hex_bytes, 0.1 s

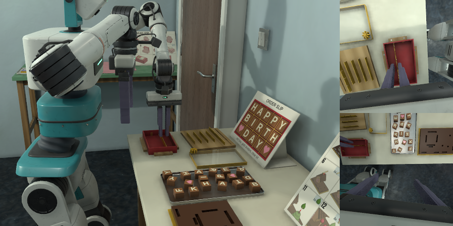R -118 318 935, 0 100 0, 5 0 -100, 128. L -16 513 1247, 0 100 0, -98 0 -20, 13. Base. Camera 562, 0 33 95, 100 -2 0

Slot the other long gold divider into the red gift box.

8008008008008008000007EF75B7F1800800800E4F800800800
